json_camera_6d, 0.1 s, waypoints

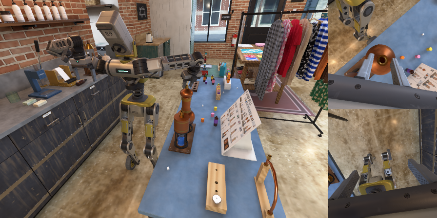R -467 -183 955, 4 86 51, -95 -12 28, 110. L 147 -147 998, -13 54 83, 94 -21 28, 38. Base. Camera 751, -4 -86 -51
{"right": {"position": [-0.467, -0.183, 0.955], "rotation": [-0.299, 0.502, -0.812, -0.953, -0.119, 0.277], "gripper": 0.110}, "left": {"position": [0.147, -0.147, 0.998], "rotation": [-0.327, -0.817, 0.476, 0.936, -0.212, 0.279], "gripper": 0.038}, "base": [0.000, 0.000, 0.000]}

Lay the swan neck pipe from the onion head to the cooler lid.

{"right": {"position": [-0.468, -0.183, 0.955], "rotation": [-0.299, 0.501, -0.812, -0.953, -0.119, 0.277], "gripper": 0.110}, "left": {"position": [0.145, -0.166, 0.985], "rotation": [-0.324, -0.819, 0.474, 0.938, -0.215, 0.271], "gripper": 0.038}, "base": [0.000, 0.000, 0.000]}
